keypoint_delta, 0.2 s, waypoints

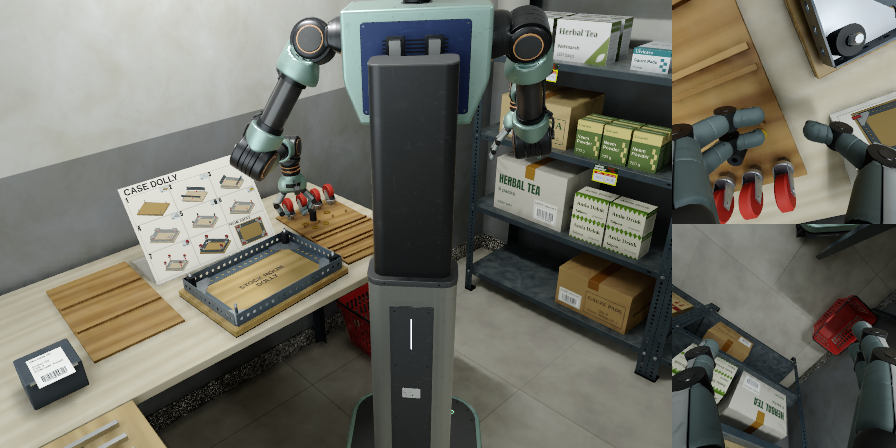R 539 673 1725, 0 100 0, -99 0 16, 126, tips 0 -75 146, 12 74 147, -12 74 147. L -178 814 1654, 2 100 -1, -97 2 -23, 33, tips 0 26 129, 12 -25 131, -12 -25 131. Base. Camera 895, -3 46 89, 100 6 0

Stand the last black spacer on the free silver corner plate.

R500500499500500501500500501t500500500i500500500m500500500 L541510589502500496489502506t500500500i500500500m500500500 B500499500
